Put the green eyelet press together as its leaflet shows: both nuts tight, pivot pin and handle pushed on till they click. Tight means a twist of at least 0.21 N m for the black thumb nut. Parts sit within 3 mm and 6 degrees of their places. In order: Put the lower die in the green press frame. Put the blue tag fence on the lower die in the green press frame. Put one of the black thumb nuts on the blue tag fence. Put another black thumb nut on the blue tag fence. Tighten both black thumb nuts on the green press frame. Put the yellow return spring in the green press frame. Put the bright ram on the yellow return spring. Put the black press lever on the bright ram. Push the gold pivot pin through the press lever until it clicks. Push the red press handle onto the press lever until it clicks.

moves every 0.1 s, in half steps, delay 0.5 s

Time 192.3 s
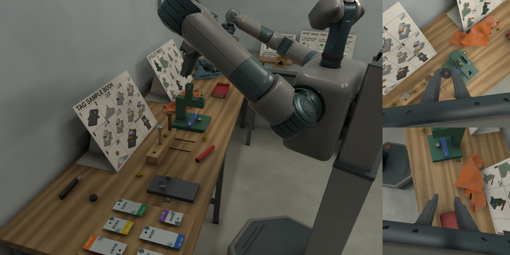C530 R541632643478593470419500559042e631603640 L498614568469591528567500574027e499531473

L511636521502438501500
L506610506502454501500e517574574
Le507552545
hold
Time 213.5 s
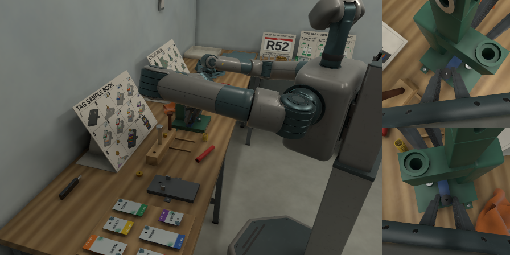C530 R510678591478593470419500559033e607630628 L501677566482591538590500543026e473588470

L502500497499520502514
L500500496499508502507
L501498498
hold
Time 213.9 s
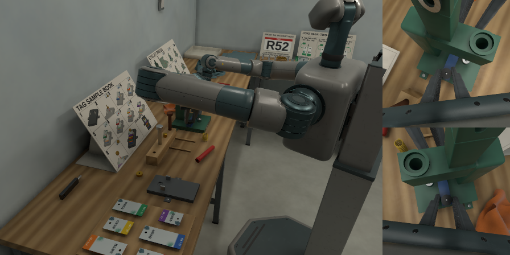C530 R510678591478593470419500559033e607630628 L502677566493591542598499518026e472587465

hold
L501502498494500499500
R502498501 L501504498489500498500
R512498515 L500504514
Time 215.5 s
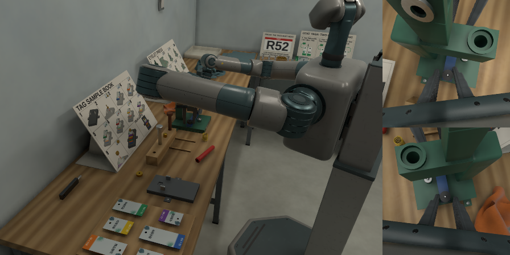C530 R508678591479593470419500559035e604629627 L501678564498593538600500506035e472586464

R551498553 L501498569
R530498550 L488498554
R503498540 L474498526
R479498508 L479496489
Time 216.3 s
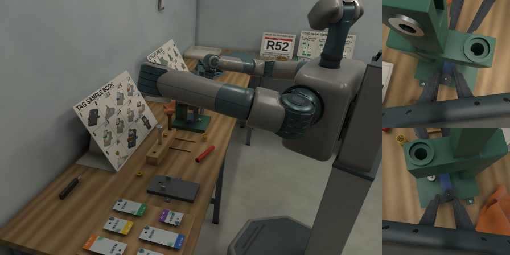C530 R513678595477593470419499559033e611630630 L502678570497593537600500507033e474585471

R502496456 L526500467e497494489
R524496489 L525500506e505498522
R540498523 L517498541e510502544
R547498549 L507498564e515504559
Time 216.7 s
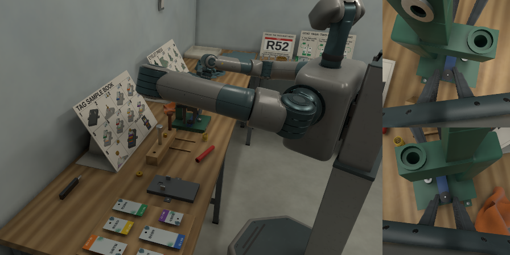C530 R508678590479593470419500559035e604630628 L501678564498593538600500506035e472586464

R550500555 L503498570
R530500550 L488498554
R502500539 L473496528
R479498508 L478496491
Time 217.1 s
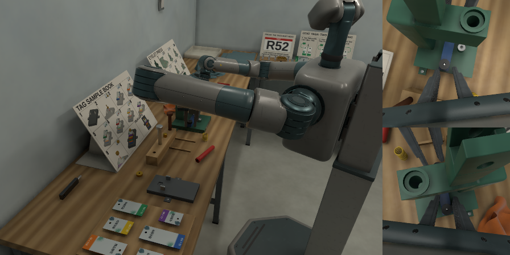C530 R508678587478593470419499559035e604630627 L503678561498593538600500507033e472585464

R466496479 L487498461
R474498467 L499500457
R482498472 L500498467
hold
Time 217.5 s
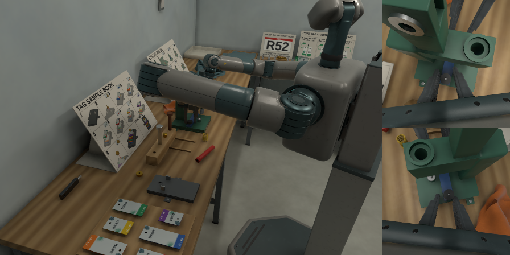C530 R513678595477593470419499559033e611630630 L502678570497593537600500507033e474585471

hold
hold
hold
hold
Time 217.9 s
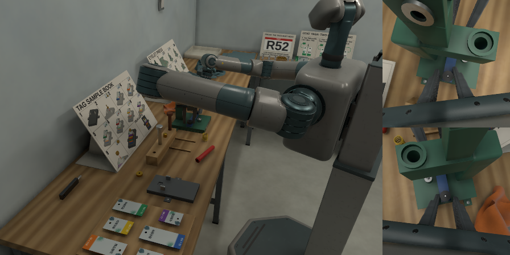C530 R510678592478593470419500559034e606630628 L501678566498593538600500506034e472586467

hold
hold
R482498484 L495500471
R471498468 L495500452
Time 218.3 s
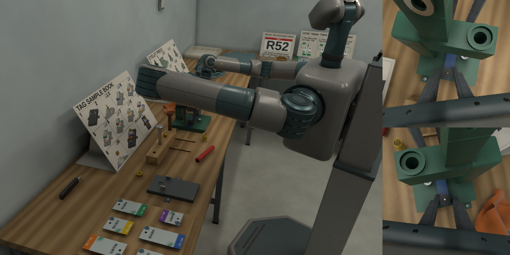C530 R509678591478593470419500559034e605630628 L501678565498593538600500506034e472586466

R483498456 L510500450e492494467
R502498459 L524500470e498496492
R524496489 L525498506e507494526
R540498523 L517498541
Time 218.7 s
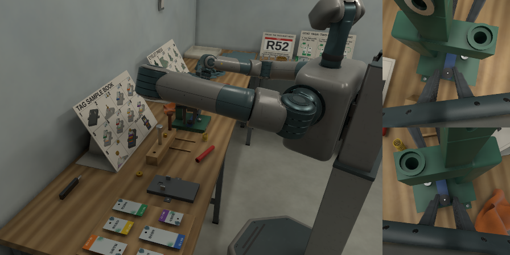C530 R509678591478593470419500559035e605630628 L501678565498593538600500506035e472586466

R547498549 L507496564
R550498555 L500498571
R532498551 L488498554
R503498540 L473496528
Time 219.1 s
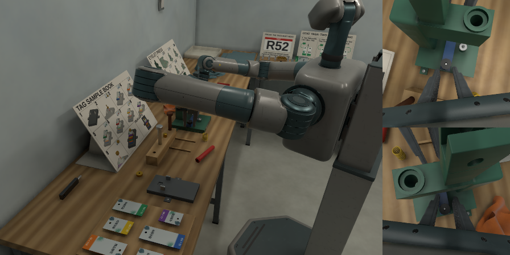C530 R507678585478593470419500559033e603630627 L503678560498593538600500507033e471585462

R479498508 L479496489
R463498477 L487498457
R455498451 L495500433e484498443
R454498441 L498500423e484496438
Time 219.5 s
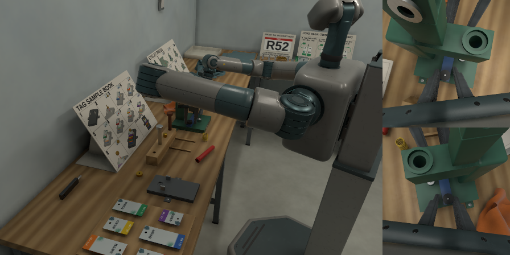C530 R513678593477593470419499559034e610630630 L502678569497593537600500507034e474585470

R473498445 L512500439e490490459
R500498455 L526500467
R524496489 L526498507
R540498523 L517498541
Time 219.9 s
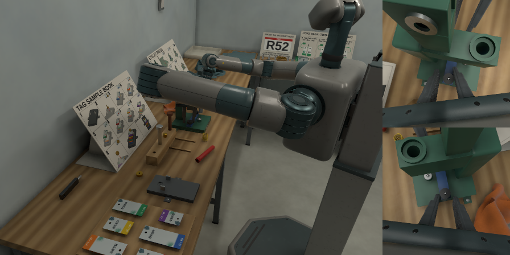C530 R510678593478593470419500559035e607630629 L501678567498593537600500506034e473586467

R547498549 L507496564
R550498555 L501498569
R530498550 L489498555
R503498540 L473496528
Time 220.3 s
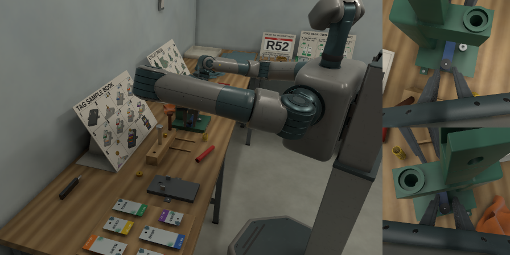C530 R507678585478593470419500559033e603630627 L503678560498593538600500507033e472585462

R477498507 L478496491
R464498475 L485498455
R456498449 L495500433e484498443
R454498441 L498500423e484494438
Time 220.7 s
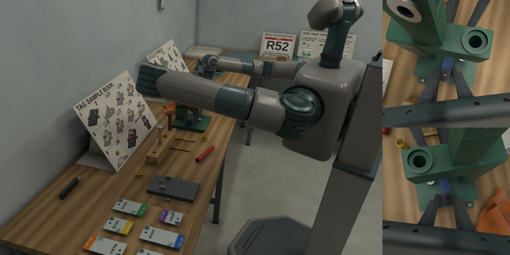C530 R513678593477593470419499559034e610630630 L502678569497593537600500507034e474585470

R473496445 L512500439e490494459
R502496456 L526500467e497498489
R524496489 L525500506e505500522
R540498523 L517498541e510504544
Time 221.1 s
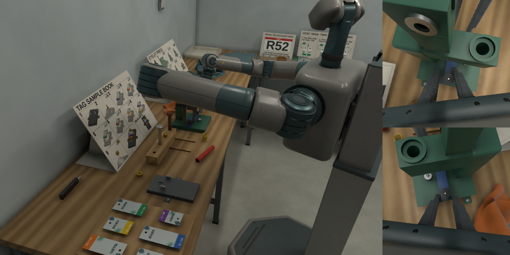C530 R510678593478593470419500559035e607630629 L501678567498593537600500506034e473586467

R546498548 L507498564e515504559
R550500555 L501498569e517506563
R530500550 L488496554
R503498540 L473496528
